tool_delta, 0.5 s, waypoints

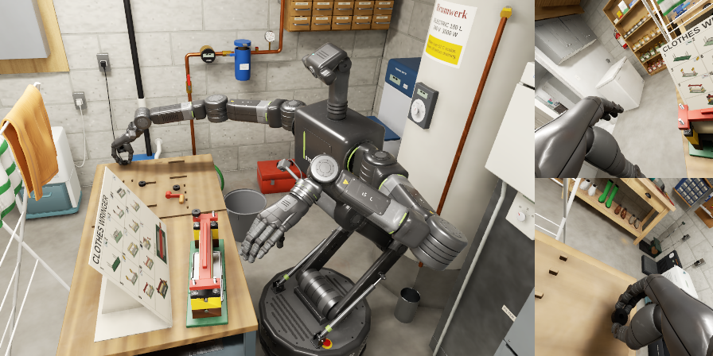R -587 845 1431, 0 100 0, -100 0 0, 19, tips 15 27 124, 24 61 125, 6 61 125, -10 40 61, -21 40 55. L 9 609 659, -26 94 -23, 70 34 63, 96, tips 15 12 123, 21 -106 124, 4 -106 125, -13 -107 122, -28 -104 102. Base. Camera 881, 2 54 84, 100 -3 0

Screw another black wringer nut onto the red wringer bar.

R570440460500499488485t501517496i499491497m500492497r500501495l500501497 L500500500499501500500 B500500500
